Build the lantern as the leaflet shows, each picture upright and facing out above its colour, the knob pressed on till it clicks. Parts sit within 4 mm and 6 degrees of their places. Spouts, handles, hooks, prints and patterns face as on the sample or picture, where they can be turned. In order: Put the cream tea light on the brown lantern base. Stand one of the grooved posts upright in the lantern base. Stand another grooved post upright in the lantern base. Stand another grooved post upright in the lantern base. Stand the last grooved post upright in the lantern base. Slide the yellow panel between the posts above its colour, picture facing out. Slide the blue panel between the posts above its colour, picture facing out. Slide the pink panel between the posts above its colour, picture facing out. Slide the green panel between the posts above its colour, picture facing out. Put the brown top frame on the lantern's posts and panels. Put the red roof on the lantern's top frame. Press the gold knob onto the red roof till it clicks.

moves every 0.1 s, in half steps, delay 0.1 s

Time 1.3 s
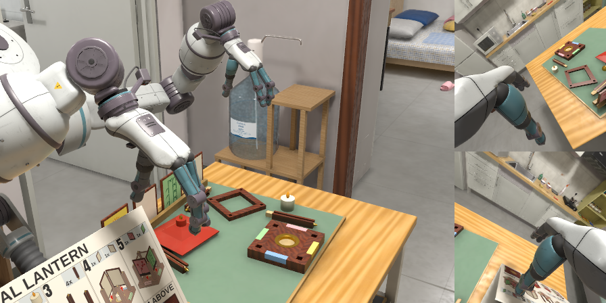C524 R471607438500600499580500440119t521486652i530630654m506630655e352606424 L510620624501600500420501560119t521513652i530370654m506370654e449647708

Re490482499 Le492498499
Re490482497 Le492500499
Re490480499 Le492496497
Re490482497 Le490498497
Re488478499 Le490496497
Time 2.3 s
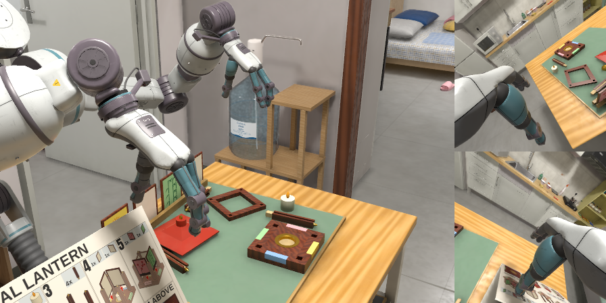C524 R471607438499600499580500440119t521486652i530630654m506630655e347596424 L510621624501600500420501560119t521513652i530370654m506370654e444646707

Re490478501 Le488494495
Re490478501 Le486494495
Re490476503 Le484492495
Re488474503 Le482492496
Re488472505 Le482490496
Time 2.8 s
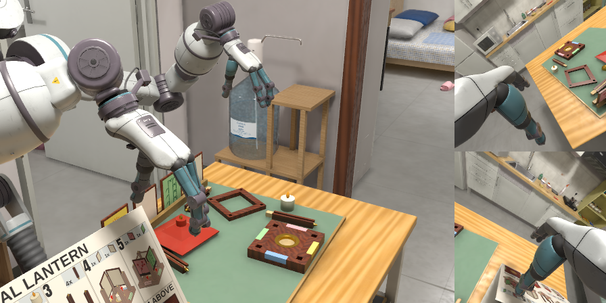C524 R471607438499600499580500440119t521486652i530630654m506630655e345590424 L510621624501600500420501560119t521513652i530370654m506370654e440645706

Re488472505 L498502500e480490496
Re489470507 Le480488496
Re489470509 Le480488496
Re489470509 Le480486496
Re489470511 Le480486496
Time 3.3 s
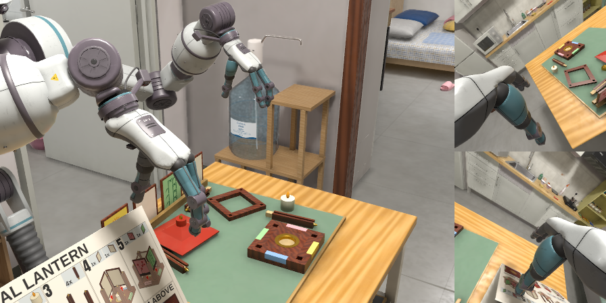C524 R471607438499600499580500440119t521486652i530630654m506630655e342582426 L510621624501600500420501560119t521513652i530370654m506370654e434642705

Re489468513 Le480486496
Re489466515 Le478486496
R500500500e489464517 Le478484496
Re490466519 Le480484496
R498500502e491474517 L498500500e484488495
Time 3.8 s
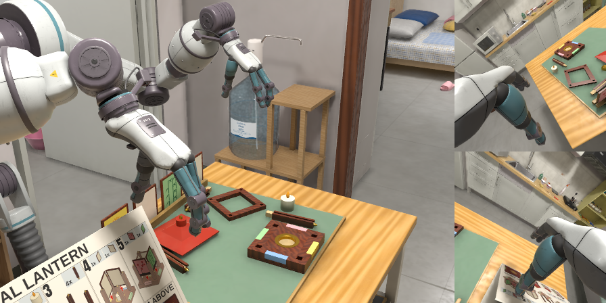C524 R471607438499600499580500440119t521486652i530630654m506630655e339573429 L510621624501600500420501560119t521513652i530370654m506370654e429638704

Re493482513 Le488490497
R500500500e495486510 L500498500e492492499
Re495486510 Le494492499
R500492500
Re497490506 L500496500e496496498
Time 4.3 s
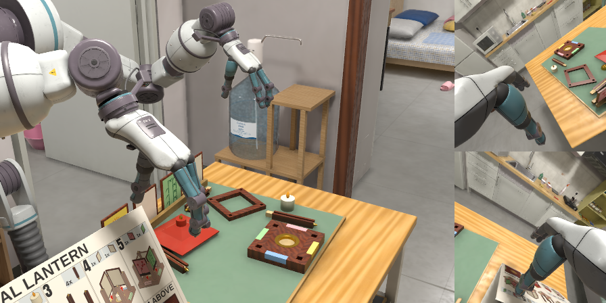C524 R471607438499600500580500440119t521486652i530630654m506630655e337567433 L510621624501600500420500560119t521513652i530370654m506370654e425635703

hold
hold
hold
hold
hold
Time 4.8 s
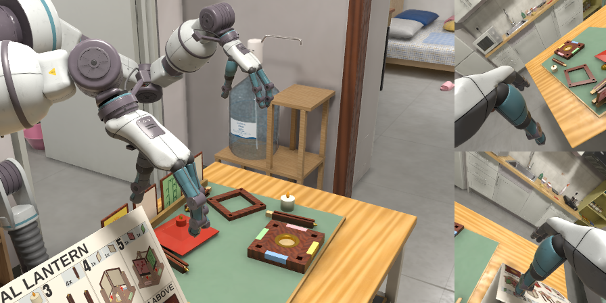C524 R471608438499600500580501440119t521486652i530630654m506630655e337567434 L510621624501600500420500560119t521513652i530370654m506370654e424635703

hold
hold
B500502500
B500505500
B501508500
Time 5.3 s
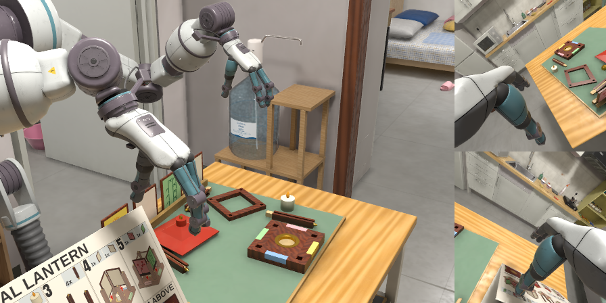C524 R471607438499600500580500440119t521486652i530630654m506630655e337566434 L510620624501600500420501560119t521513652i530370654m506370654e425635703

B501512500
L502500502 B501516500
B502519500
B502521500
B502524499
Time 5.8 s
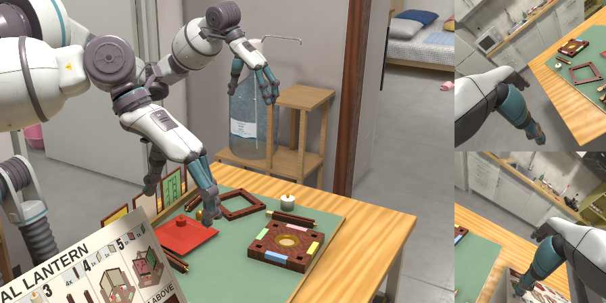C524 R476607444500600500580500440119t521486652i530630654m506630655e342566439 L515620630501600500420501560119t521513652i530370654m506370654e429635708

B502527499
B503530500
B503532500
B503534500
B503535500
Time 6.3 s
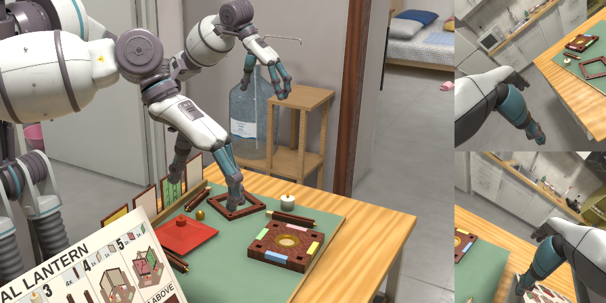C524 R487607456500600500580500440119t521486652i530630654m506630655e352566450 L526620641501600500420501560119t521513652i530370654m506370654e440635719

B503536500
B503537499
B503539499
B503539499
B503539500
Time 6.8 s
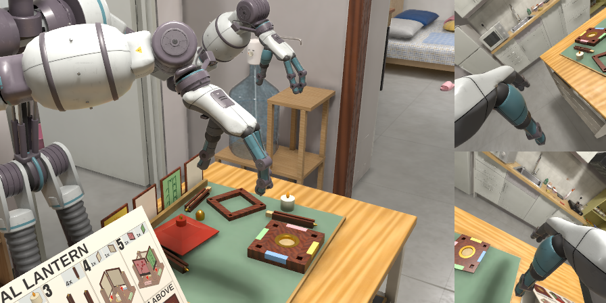C524 R500607471500600500580500440119t521486652i530630654m506630655e365566465 L540620656501600500420501560119t521514652i530370654m506370654e453635734

B504539500
B504538500
B503537499
B503536500
B503535500
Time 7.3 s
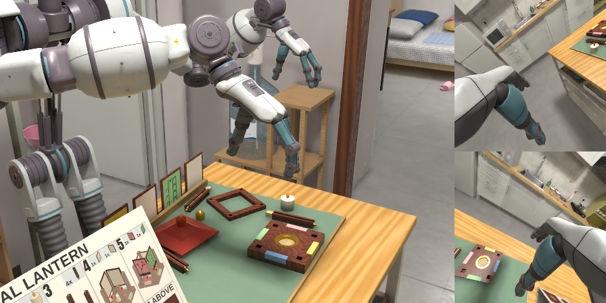C524 R514607486499600499580500439119t521486652i530630654m506630655e379566481 L554621671501600500420501560119t521513652i530370654m506370654e468635750

B503533500
B502531499
B502529499
B502526500
B502523500
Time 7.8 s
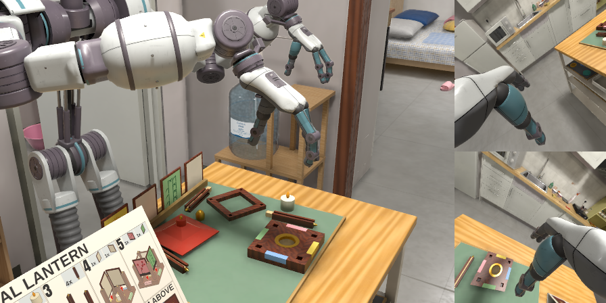C524 R526607499499600499579500439119t521486652i530630654m506630655e390566494 L566621684501600500420501560119t521513652i530370654m506370654e480635763

B502520500
B502518500
B501515500
B501511500
B501507500
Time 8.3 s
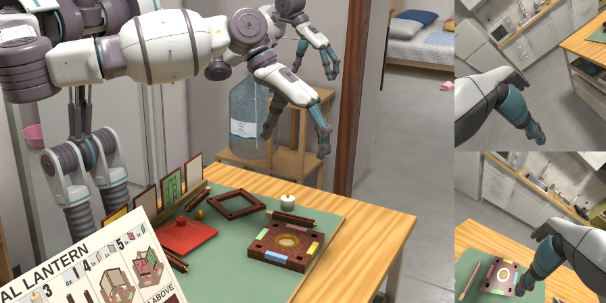C524 R532607506499600499579500439119t521486652i530630654m506630655e398566502 L573621691501600500420501560119t521513652i530370654m506370654e487635771

hold
hold
hold
hold
hold
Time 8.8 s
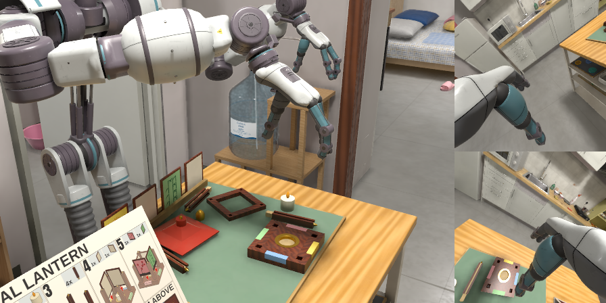C524 R533607507500600500579500439119t521486652i530630654m506630655e399566503 L573620692501600500420501560119t521513652i530370654m506370654e488635772

hold
hold
Li501500500
Li502500500m502500500
Li503500500m503500500
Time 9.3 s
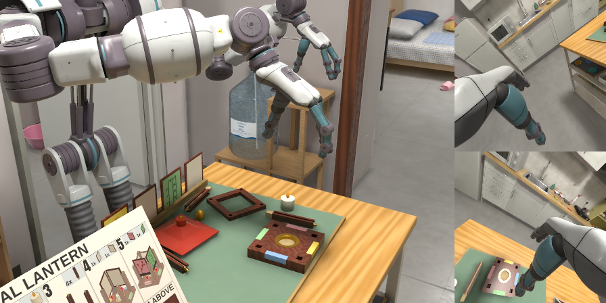C524 R533607507499600499580500439119t521486652i530630654m506630655e399566503 L573620692501600500420501560119t521514652i530371654m506370654e488635772

hold
hold
R500500500
Li501500500
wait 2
Ri501500500
Ri502500500m502500500
Ri503500500m503500500
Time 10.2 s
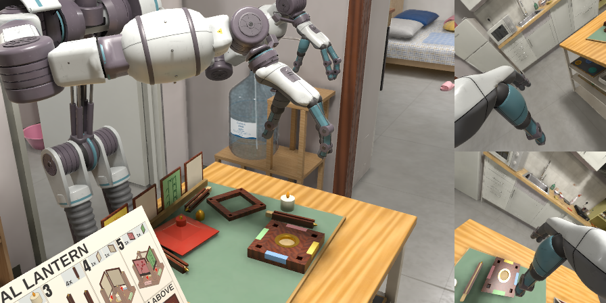C524 R533607507500600499579500439119t521486652i530629654m506630655e399566503 L573620692501600500420501560119t521514652i534371654m509370654e488635772

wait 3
Ri501500500
hold
R501500506500498500500
R501500516500494500500
R503504532500490500500t500503501i500494501m500497500
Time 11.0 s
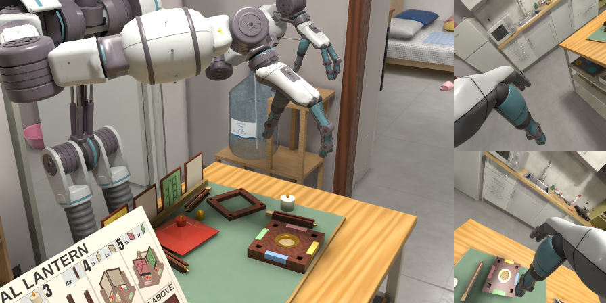C524 R533607508500600499580500440119t521486652i534629654m509630655e399566503 L573620692501600500420501560119t521514652i534371654m509370654e488635772

R502512550500484498500t500506501i500490501m500493500
R504526568500476498500t500509501i500488500m500490500
R505542578500472498500t500511501i500489500m500489500
R507554582500470498500t500511500i500490500m500489500e502526502
R505562580500470498500t500511500i500490500m500489500e502528502
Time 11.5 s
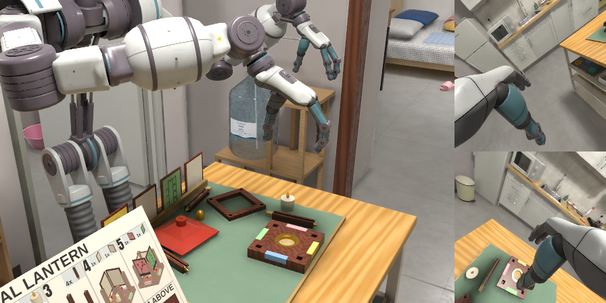C524 R534614524501600499590499457099t522497653i534614655m509619654e399570503 L573620692501600500420501560119t521514652i534371654m509370654e488635772

R505570576502470498500t500510500i500489500m500489500e504536504
R504578570502470498500t500510500i500489500m501489500e504544504
R504580564500470496500t500511500i500489500m501489500e505544506
R503584560500472496500t500510500i500489500m500489500e505546506
R505590552502472498500t500509500i500495500m500489500e505548508
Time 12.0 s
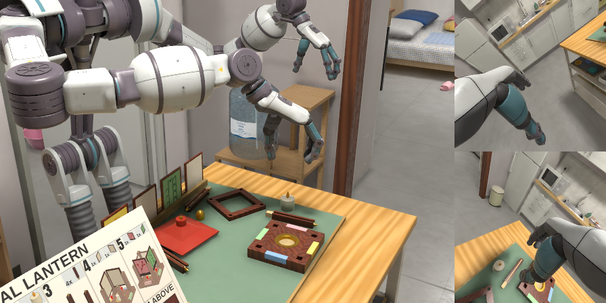C524 R535634544503600498599496485065t522514653i534598655m509602655e400580505 L573620692501600500420501560119t521514652i534371654m509370654e488635772

R504594544502470498500t500509500i500495500m500495500e505550510
R503586534500472496500t500502500m500495500e501544508
R500580524500476498500t500503500e501538508
R499564514502482498500t500499500m500499500e501530506
R501540506502488498500t500507499i500497499m500497499e498520504
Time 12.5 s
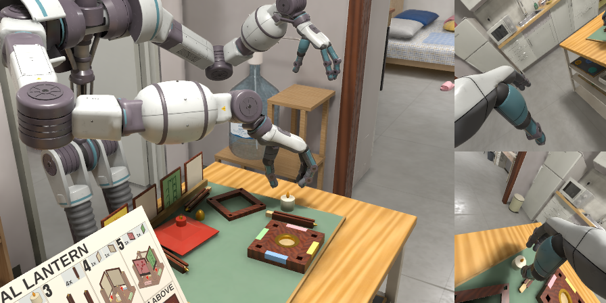C524 R536657554505600500599495510049t522522654i534591655m509592655e402592507 L573620692501600500420501560119t521514652i534371654m509370654e488635772

R498524502500494500500t500501500i500501500m500499500
R500508502500498500500t500502500i500499500
Ri500501500
hold
Ri500501500
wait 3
R500506500
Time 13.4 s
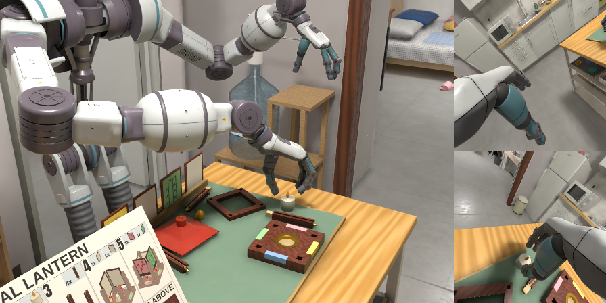C524 R536661554506600500599494514046t522524653i534591654m509591654e402595508 L573620692501600500420501560119t521514652i534371654m509370654e488635772

R500514500
R500526500
R500530498
R500530498
R500524500
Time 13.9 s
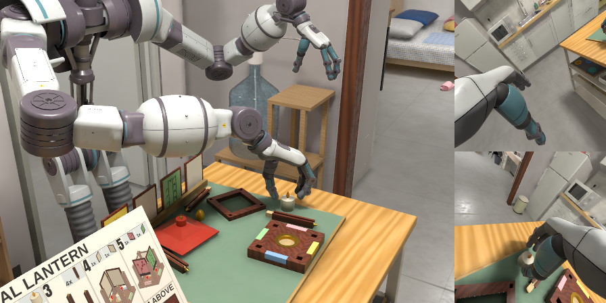C524 R536666554506600501599494514046t522524653i534591654m509591654e402598508 L573620692501600500420501560119t521514652i534371654m509370654e488635772

R500516500
R500510500
hold
hold
Rt500502500i500499500m500498500
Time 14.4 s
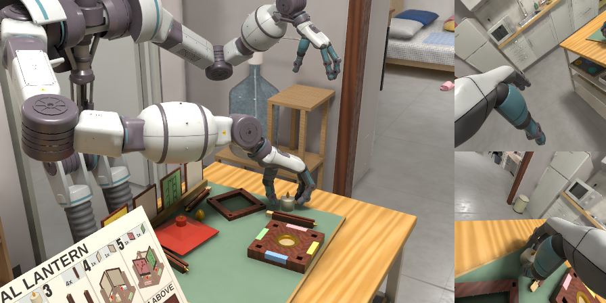C524 R536670554506600501599494514046t522524653i534591654m509591654e402600509 L573620692501600500420501560119t521514652i534371654m509370654e488635772

Rt500506500i500496500m500495500
Rm500495500
Rt500505500i500496500m500495500
Rt500504500i500496500m500495500
Rt500504500i500496500m500495500
Rt499500500i500496500m500499500
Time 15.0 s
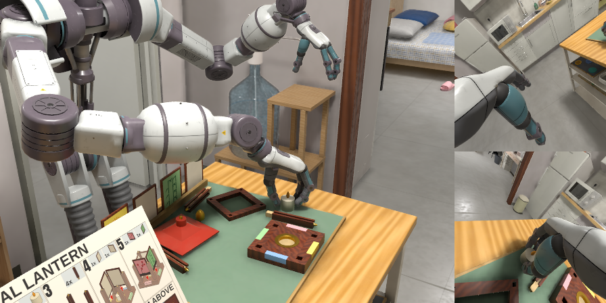C524 R536670554506600500599494514034t522531653i534586654m509585655e402600509 L573620692501600500420501560119t521514652i534371654m509370654e488635772

Ri500496500
Rt500505499i500499500m500497499
Rt501512497i499498499m500494498
Rt501513497i499498499
Ri499496499
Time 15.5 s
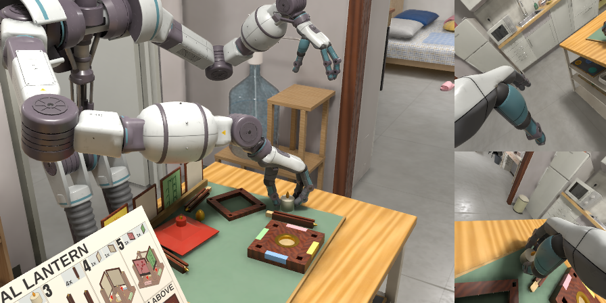C524 R536670554506600500599494514031t521532653i534584655m509583655e402600509 L573620692501600500420501560119t521514652i534371654m509370654e488635772

Rm499494498
Rt501511498i500495499
hold
R500498500m500493498
R500492500i499495499
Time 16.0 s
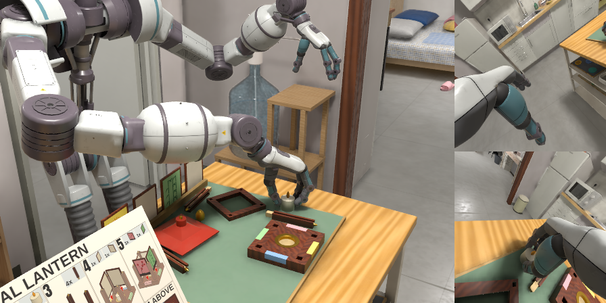C524 R536670554506600500599494514030t522533653i534584654m508583655e402600509 L573620692501600500420501560119t521514652i534371654m509370654e488635772

R500484496500502500500
R499474486500508500500m500494498
R496464474500516500500e489480491
R492460455500524500500e483478487
R491462439500532500500e479482488
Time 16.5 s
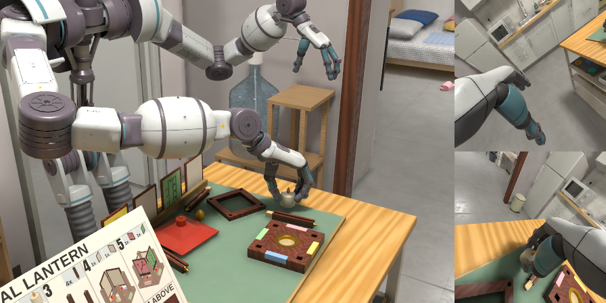C524 R536665551506600500600494508030t522533653i533584654m509583655e401597508 L573620692501600500420501560119t521514652i534371654m509370654e488635772

R489472425500536500500t500513497i499494499m500493498e477490488
R491476418500538500500t501514497e479492490
R488486413500538500500t501515496e481494492
R490492413498538500500i499493498m500492497
R489502415498538500500
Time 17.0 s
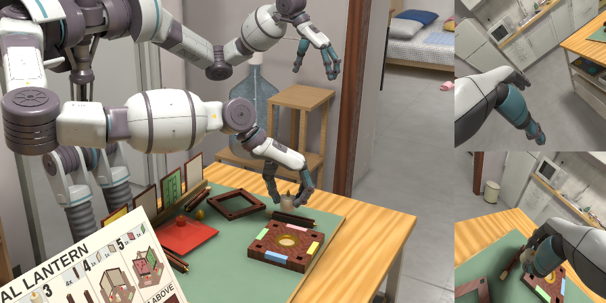C524 R533657531506600499597494475030t522533653i533584655m509583655e394594505 L573620692501600500420501560119t521514652i534371654m509370654e488635772

R489512419498538500500
R490518427498534500500
R493522442498530500500e502506502
R497522462498520500500
R498516480498512500500
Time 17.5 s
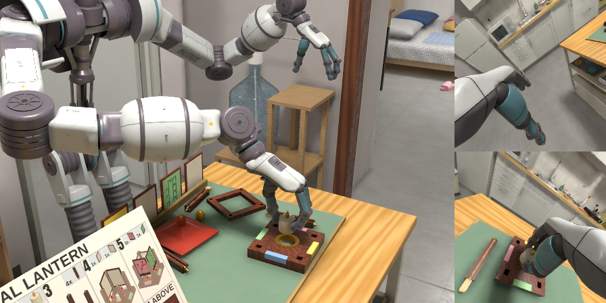C524 R531660510505600497583494444030t522533653i533583654m509582654e392596504 L573620692501600500420501560119t521514652i534371654m509370654e488635772

R497510492
R500502498500502500500
R500500500
hold
hold
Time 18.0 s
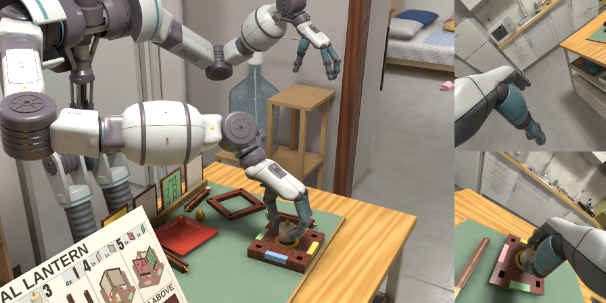C524 R530662507505600496579494440030t522533653i533583654m509582654e393597505 L573620692501600500420501560119t521514652i534371654m509370654e488635772

hold
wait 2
R500502500
R502506500500500502500
R502510500
R502512500
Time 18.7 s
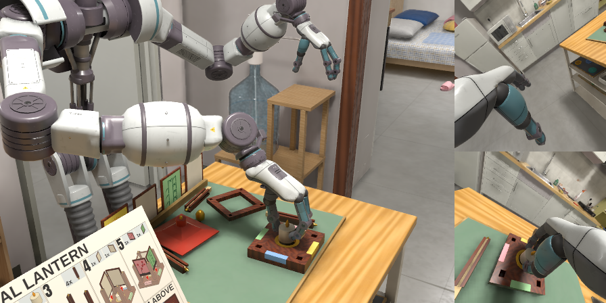C524 R530663507504600496580494440030t522533653i533583654m509582654e393597505 L573620692501600500420501560119t521514652i534371654m509370654e488635772

R500514500
R500512500
R500510500
hold
hold
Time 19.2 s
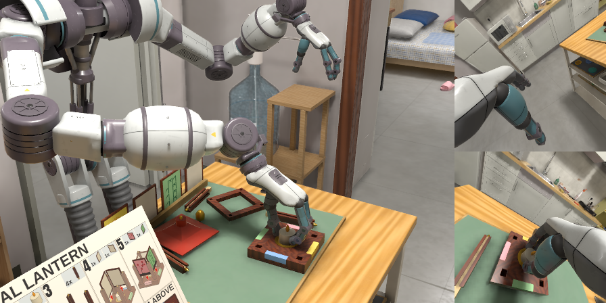C524 R531666507504600496580494440030t522533653i533583654m509582654e394599505 L573620692501600500420501560119t521514652i534371654m509370654e488635772

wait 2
Rt500508499i500497500m500496499
Rt500499500i500499500m500499500
Ri500501500m500501500
hold
Rt500500499i500501500m500501500
Rt500499500i500501500m500501500
Rt500495500i500505500m500506500
Rt500495500i500507500m500507500
Ri500504500
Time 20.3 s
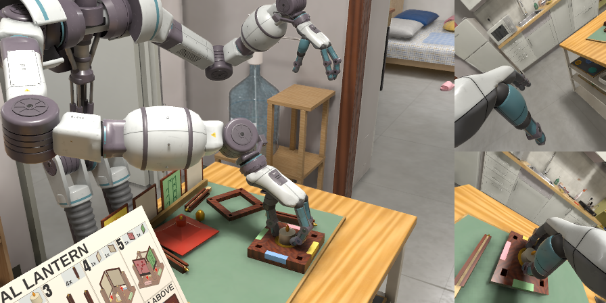C524 R531666507504600496580494440038t522528653i533587654m509587654e394599505 L573620692501600500420501560119t521514652i534371654m509370654e488635772

Ri500501500m500502500
Rt500500501m500499500
Rt500501500
Rt500501500
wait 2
R500492500 L498490496500502500500
R500484500 L495476490498506498500t500499500i500504501m500502500
R500470500500498502500 L492458479498510496500t500495501i500508501m500505500
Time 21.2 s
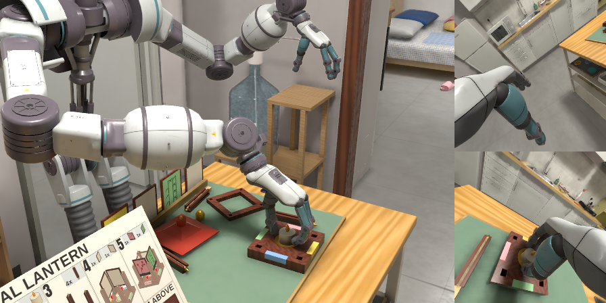C524 R531665507504600496580494440043t522527653i533590654m509589654e394599505 L573619691501600500421501561119t521514652i534371654m509370654e489634772

R500460500500496504500t500501500i500499500m500498500 L487444465497512494500t500492501i500511501m500508500
R502450500501492508500t500504500i500495500m500495500e510464495 L480432450495516494500t500490501i500511500m500510500
R502454504501486512500m500495500e516458497 L474430438493518495500t500490501i500510500m500511500
R507458505502478518500t500504500i500495500m500495500 L472434428493520493500t500489500i500510500m500511500
R507464509502472522500t499503500i500495500m500496500 L467442421495520492500t500489500i500510500m500511500
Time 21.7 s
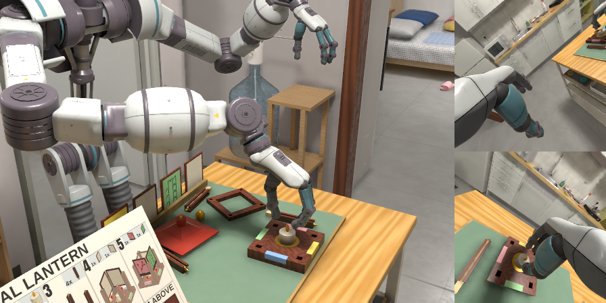C524 R531654508497600496585500447035t522530653i533586654m509585654e395592504 L568602679506600496431508572096t522501653i534387655m509383654e497627770

R507466515504470522500t499503500 L467448417493520495500t500489500i500511500m500511500
R506466518504468520500t500504500 L464452413493522495500t500490500i500511500m500511500
R506472522506468518500t500501500m500498500 L462456411493522493500t500490500i500511500m500511500e544484452
R506474526505468516500t501506499i500497499m500496499 L462458409491520493500t500490500i500511500m500512500e545492440
R505480530507466515500t500501500i500499500m499500500 L464462405491520493500t500490500i500511500m500512500e544496434
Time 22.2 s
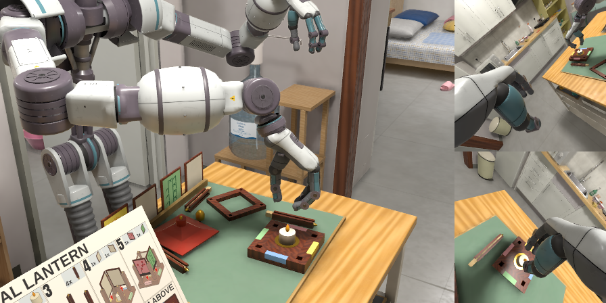C524 R532645513480598496595519474027t521534653i533581654m509581654e403584506 L558589656512599490447515583063t522485653i534404655m509400655e510618762

R505482534507464513500t500504499i500498499m500499499 L464464405493522493500t500491500i500511500m500512500e542496428
R507486534507466511500t500499501i500501501m500502501 L462464407493522493500t500491500i500506500m501511500e539498420
R505492536509466509500 L460466405493520495500t500490500i500505500m501505500
R503502538511464507500 L460472405493520495500t500499500m500501500
R505504536510464505500t500499500 L462472405493520493500t500492498i499506498m500505498
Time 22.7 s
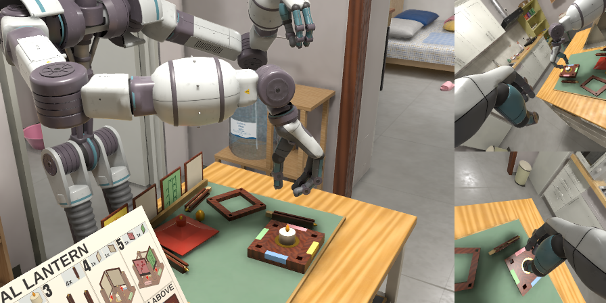C524 R532642522470595494595530508025t522535653i533581655m509581655e411582510 L548580630516597483464521591035t522471654i534416655m509415655e521616741

R505508534510464503500 L462474405491520493500t500499500i500501500m500502500
R503512534510464501500 L462476405491522493500t500496500i500499500
R503518534510464499500 L460478405493522493500t500493499i500502500m500502500
R503522530512466497500e511520509 L460478405493520493500t500499500i500499500m500499500e516500404
R500526524512466495500 L460480405493520493500t499500500m500499500
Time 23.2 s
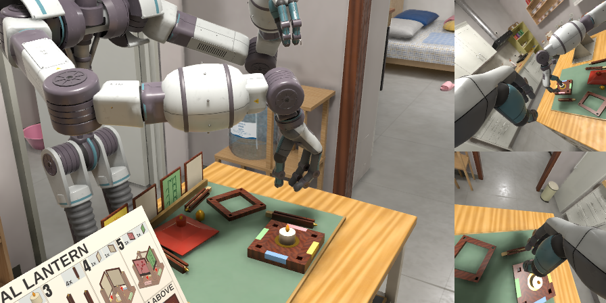C524 R534645532472596492586529542026t522535653i533581655m509581655e416587513 L538573604518595475484528595026t522465653i533419654m509418654e529615717

R500530522511466493500 L461484403493520493500t500502501
R500532520513466489500 L461488403493520493500
R499532516513466487500 L460496407493520495500
R497536512513468487500 L465502417493518495500
R497536510513468485500 L472504430495516494500
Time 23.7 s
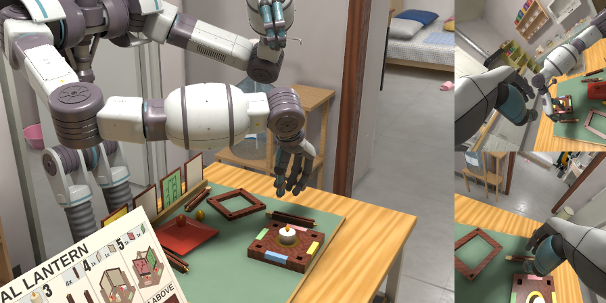C524 R534653537482598496569515571026t522535653i533581655m509581655e417595515 L527570577519593467504533594029t521466653i533418655m509417654e531614693

R497538506511470483500 L480506452496510496500
R496536504510470481500 L487504471496506498500
R496532502511474483500e493528507 L495502488498504498500
R498528502509480485500
R498520500505486490500
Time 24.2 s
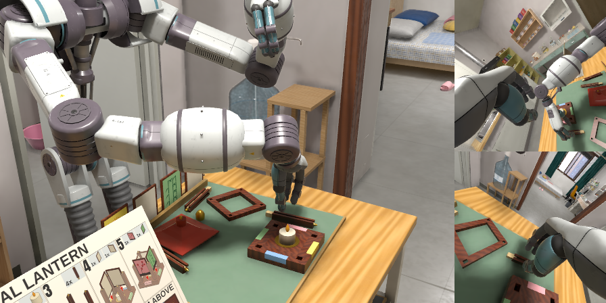C524 R534662539498600504549498587026t522535653i533581655m509581655e415606518 L524570567519591464512534593029t521466653i533418655m509417654e529615684

R498514500503490494500
R500506500
hold
R500500500500500500500
hold
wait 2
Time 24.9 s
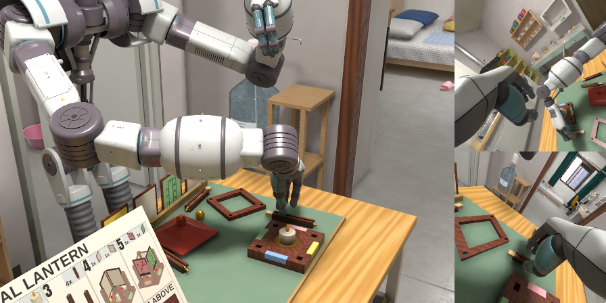C524 R534665539503600506543493590026t522535653i533581655m509581655e415609519 L524570567519591463512535593029t521466653i533418655m509417654e529615684

hold
R500510502
R500522502
R502532502
R502532500
R502526500
R500516500
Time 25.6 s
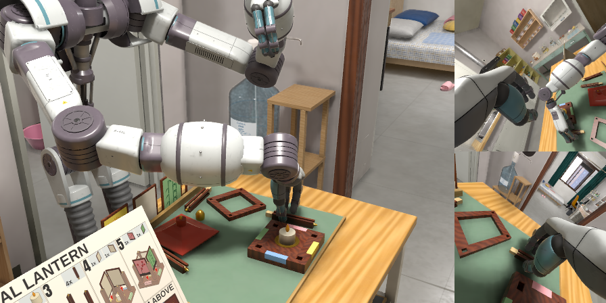C524 R534671539503600506543493590026t522535653i533581655m509581655e415611520 L524570567519591464512535593029t521466653i533418655m509417654e529615684

R500506500
hold
hold
Rt500502500i500497500m500497500
Rt500505500i500494500m500494500
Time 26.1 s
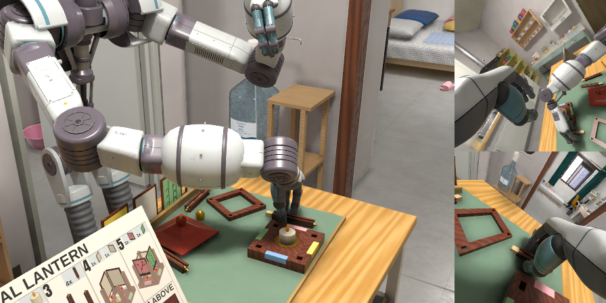C524 R534672539503600506543494590026t522535653i533581655m509581655e416612521 L524570568519591463512535593029t521466653i533418655m509417654e529615684

Ri500494499
Rt500505500i500493500m500494500
Rt500506500i500494500m500494500
Rt500506500i500495500m500494500
Rt500508498i499497499m500496498
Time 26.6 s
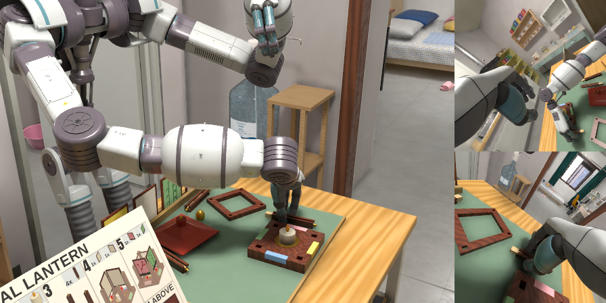C524 R534672539503600506543494590015t522537654i534572655m509573656e416612521 L523570567519591464512535593029t521466653i533418655m509417654e529615684

Rt502522493i498491496m499491495
Rt504536486i497485494m498486492
Rt504539484i497484493m498484492
R500506502t504539484i497482493m499483492
hold
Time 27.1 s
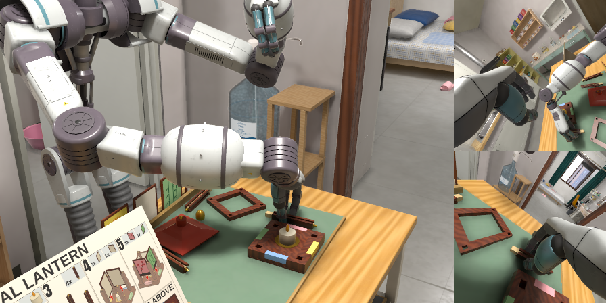C524 R534672539502600506543494590012t522539653i533571655m508571654e416612521 L524570567519591464512535593029t521466653i533418655m509417654e529615684

hold
Rm498483491
hold
R500504500
R500498500
R500490502500500498500
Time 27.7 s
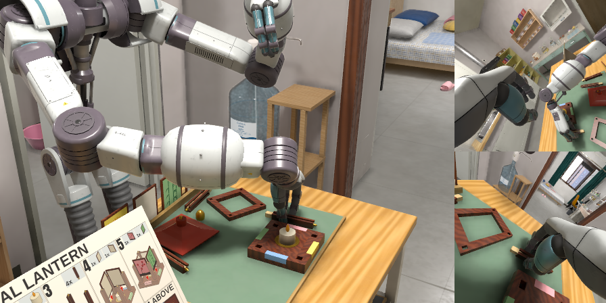C524 R534672539502600506543494590011t521539653i533571655m508571655e415612521 L524570567519591464512535593029t521466653i533418655m509417654e529615684

R500468500497498494500
R498446500493496493500e484472481
R492424503489490487500e477460472
R486408503484486483500 L498500500
R480400504480484480500 L498494498
